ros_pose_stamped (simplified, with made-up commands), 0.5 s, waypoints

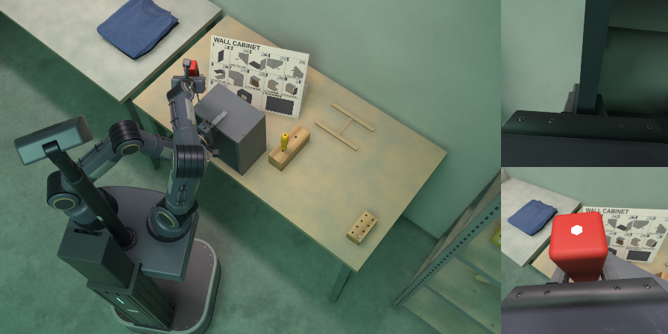R 528 -168 433, 78 6 -62, 9 -100 1, 42. L 479 -275 272, 87 -50 0, 0 0 -100, 16. Base. Camera -528 -621 1924, 44 11 -89, 17 -98 -4
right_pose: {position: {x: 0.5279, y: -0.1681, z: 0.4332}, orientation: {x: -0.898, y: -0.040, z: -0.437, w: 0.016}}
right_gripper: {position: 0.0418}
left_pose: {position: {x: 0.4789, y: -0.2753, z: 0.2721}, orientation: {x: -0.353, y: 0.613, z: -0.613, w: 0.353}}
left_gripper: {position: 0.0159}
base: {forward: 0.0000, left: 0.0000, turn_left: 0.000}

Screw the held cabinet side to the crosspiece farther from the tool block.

right_pose: {position: {x: 0.5290, y: -0.1693, z: 0.4216}, orientation: {x: -0.900, y: -0.032, z: -0.434, w: 0.015}}
right_gripper: {position: 0.0321}
left_pose: {position: {x: 0.4785, y: -0.2750, z: 0.2730}, orientation: {x: -0.353, y: 0.613, z: -0.613, w: 0.353}}
left_gripper: {position: 0.0000}
base: {forward: 0.0000, left: 0.0001, turn_left: 0.000}
